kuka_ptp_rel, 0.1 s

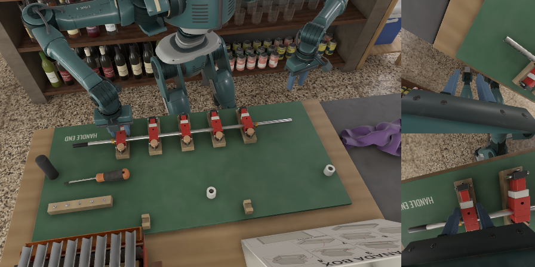R joints 68 103 -88 119 -89 78 -142, 254 -458 879, -14 6 -99, 38 93 0, 38. L joints 83 45 -87 111 -95 90 61, 420 168 928, -1 0 -100, -9 -100 0, 38. Torso joints 390. Base. Camera 920 -547 1655, -53 32 -79, 52 85 0

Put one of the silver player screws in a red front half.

R: PTP_REL {A1 2.24, A2 0.16, A3 -1.21, A4 0.07, A5 0.10, A6 1.08, A7 0.16}
R: GRIP(44.2)
L: PTP_REL {A1 -0.14, A2 0.01, A3 -0.09, A4 -0.01, A5 -0.17, A6 -0.15, A7 -0.01}
SET_torso({t1 1.4})
